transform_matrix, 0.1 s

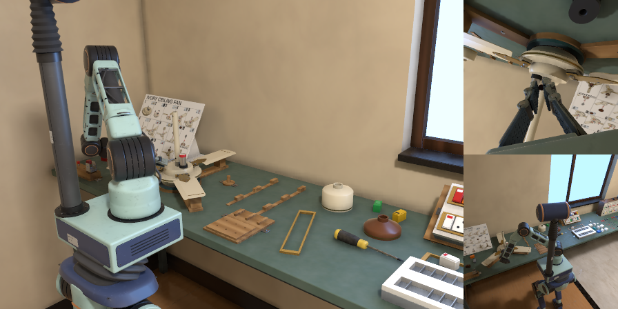R 418 377 118, 87 -26 -43, 1 87 -50, 12. Base. Camera -609 -947 689, 70 65 -31, 67 -74 -3
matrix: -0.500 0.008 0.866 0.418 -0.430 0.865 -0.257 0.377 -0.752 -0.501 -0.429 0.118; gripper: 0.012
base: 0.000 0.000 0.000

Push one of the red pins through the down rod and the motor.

matrix: -0.496 0.001 0.868 0.420 -0.435 0.865 -0.249 0.377 -0.752 -0.501 -0.429 0.118; gripper: 0.007
